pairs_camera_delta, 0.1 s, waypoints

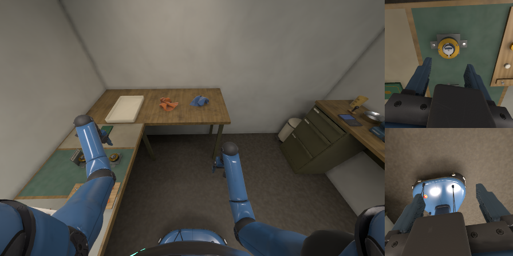R 179 257 778, 0 69 72, 100 1 -1, 94. L -529 126 789, 0 69 72, -20 71 -68, 60. Base. Camera 803, 0 -69 -72

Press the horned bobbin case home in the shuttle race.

done
